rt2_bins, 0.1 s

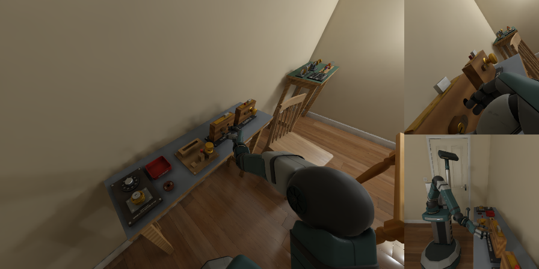R 464 583 86, 0 98 -21, 100 0 2, 43, tips 15 18 124, 21 76 125, 4 76 125. Base. Head 50 43. Camera -7 237 586, 47 56 -68, 77 -64 0

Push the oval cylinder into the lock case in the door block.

0 135 127 128 128 128 126 141 128 128 128 128 128 128 128 128 128 128 128 128 128 128
